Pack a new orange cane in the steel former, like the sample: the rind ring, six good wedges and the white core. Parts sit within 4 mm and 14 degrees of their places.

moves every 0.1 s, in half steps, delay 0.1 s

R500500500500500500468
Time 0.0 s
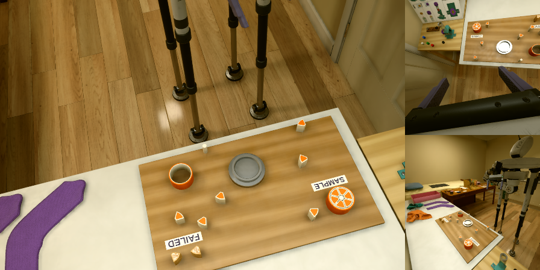C559 R523657423537583459415512448110e424645476

R496504494500502500500
R488512486500504500500
R472526470502508502500
R457542453502514504500
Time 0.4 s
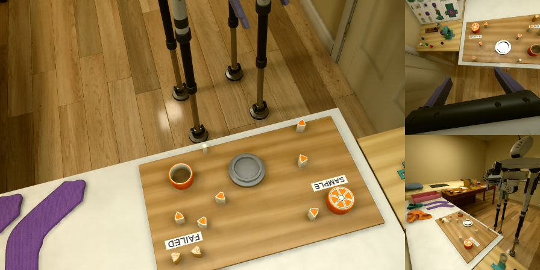C559 R522659421536583458414512450086e424646476

R443554439502520506500
R435562431502522506500
R431564425502522506500
R431566423502524506500
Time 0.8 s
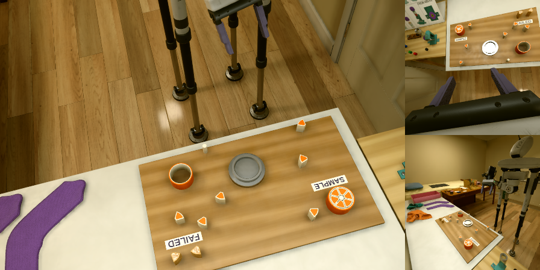C559 R510670409528585456408510462078e422651479

R431566423500524506500
R431566425500524506500
R429566425500524506500
R431566425500524506500
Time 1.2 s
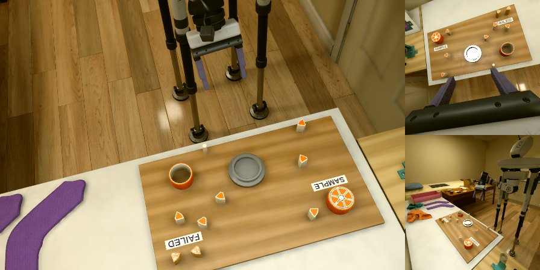C559 R497683393517587453403507477078e421655479

R431566425500524506500
R431564425500524506500
R429564425500524506500
R431564425500524504500
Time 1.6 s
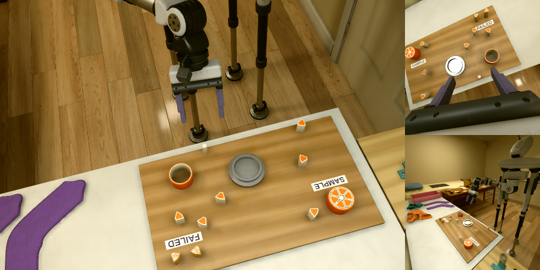C559 R483697378506587452400504493078e422659476

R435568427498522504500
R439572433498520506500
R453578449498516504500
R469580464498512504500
